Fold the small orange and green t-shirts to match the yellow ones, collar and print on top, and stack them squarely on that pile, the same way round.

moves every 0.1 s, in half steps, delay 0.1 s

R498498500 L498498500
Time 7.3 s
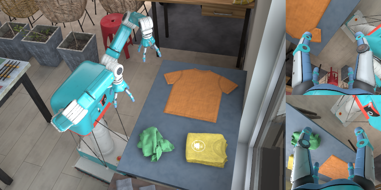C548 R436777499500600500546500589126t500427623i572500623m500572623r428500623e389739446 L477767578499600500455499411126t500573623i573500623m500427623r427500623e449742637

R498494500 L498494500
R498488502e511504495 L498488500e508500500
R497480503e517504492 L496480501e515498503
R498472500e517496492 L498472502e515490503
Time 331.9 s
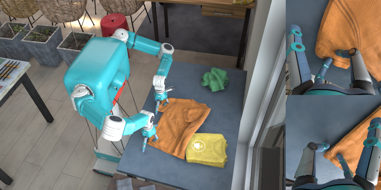C548 R469839465500600500589500454029t500478623i596500608m500521623r407500611e437739419 L491839533500600501591500459016t500516620i591500613m500487619r409500613e502789603

Li495500503m500496502r501500500
Rt500503500m500497501r497500497 Lt500499500i499500501m500501500r499500499
R498502500t500505500m500496501 L500500500t500489495i499500500m500515492r501500500
Rt500505500m500495500 L500502500t500479487i498500501m500529480r504500502
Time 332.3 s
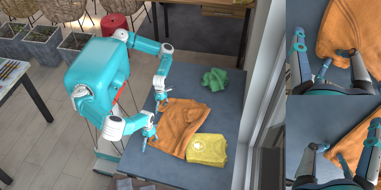C548 R469838465501600500589500454027t500480623i596500608m500520623r407500611e437739419 L491839533500600501591500459017t500516621i588500615m500485620r411500614e502789603

R500502500t500505500m500495500r497500497 Lt500475482i497500502m500532472r506500504
Rt500505500m500496500 L498500500t500481486i494500503m500526478r505500503
R498502500t500505500m500496501 L498500500i494500503r505500503
R500502500t500505500m500497501 L498502500t500481486i494500503r506500503
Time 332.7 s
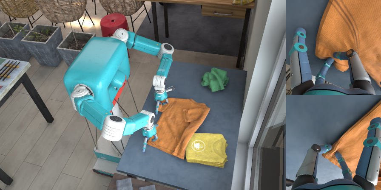C548 R469839465500600500589500454014t500486623i596500608m500514622r407500612e437739419 L491840533500600501591500459000t500508618i583500618m500495616r417500618e502789603

Rt500505500m500497501 L498504500t500479485i495500503m500527477r505500503
Rt500505500m500496501 Lt500478484m500527476r505500503
R500502500t500506500m500496501 L498502500i496500502m500528476
Rt500506500m500496501 Lt500478483
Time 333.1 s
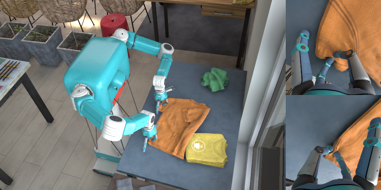C548 R470838465500600500589500454004t500491624i596500608m500509623r407500612e437739420 L491840533500600500591500459000t500508619i578500621m500495617r423500621e502789603

Rt500506499m500496500 Lt500477483m500529474
R498504500t500507499m500501500 Lt500477482r501500500
Rt500510494i499500501m500489494r497500497 L498502500m500530473
R498504500t500522485i495500504m500472480r499500499 Lm500530472
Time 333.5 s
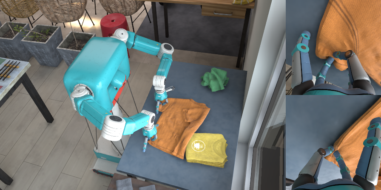C548 R470838465500600501589500454001t500494625i596500608m500509624r407500612e437739420 L491840533500600500591500459000t500507620i576500622m500494618r425500622e502789603

Rt500530473m500460462r502500501
Rt500532470i495500504m500459457r504500503
R498502500i495500504r504500503
Rt500532471i495500504m500459458r502500502
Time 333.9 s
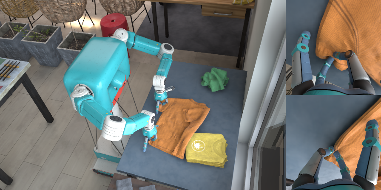C548 R470838465500600501589500454000t500495624i591500612m500508623r413500616e437739420 L491840533500600501591500459000t500507620i576500622m500494618r425500622e502789603

Ri494500504r501500501
R498498500i494500504 L498498500
R496494501i494500504 L496492501
R494488501i494500503 L494486503
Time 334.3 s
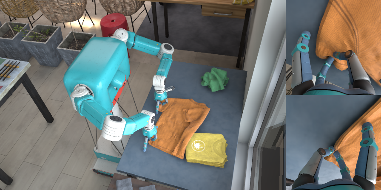C548 R470838465500600501589500454000t500495624i585500617m500508623r414500617e437739420 L491839533500600501591500459000t500508620i576500622m500494618r425500622e502789603

R494482501i494500503r501500500 L492480503t500477481
R494480501 L492476503
R494482501498500500500i495500502 L492476503498500500500
R494482501 L494478503
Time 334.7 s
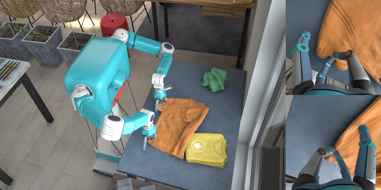C548 R469835465500600500589500454000t500495624i579500620m500508623r418500619e436737419 L489836533500600500591500459000t500508620i575500622m500494618r425500622e503788603

R494482503 L494478503
R494484501 L494480503
R494488501 L494484503
hold
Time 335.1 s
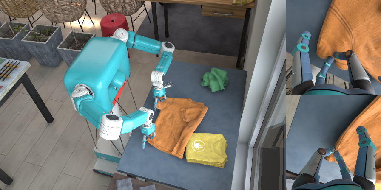C548 R468832465500600500589500454000t500495624i575500621m500508623r419500620e435735419 L488832534500600500591500459000t500508620i575500622m500494618r425500622e504786604

hold
R500496500
hold
hold
R494498501 L492496501
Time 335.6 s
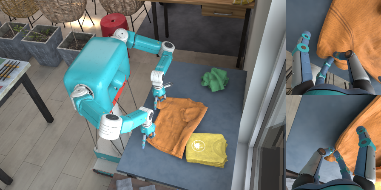C548 R468832465500600500589500454000t500495624i575500621m500508623r419500620e434735419 L488831534500600500591500459000t500508620i575500622m500494618r425500622e504786604

R490498502500498500500 L486494504
R485496504500496500500 L481490507500498500500
R481494505500496500500 L477488510e504490499
R478494503500496500500 L471486511502498500500e510476498
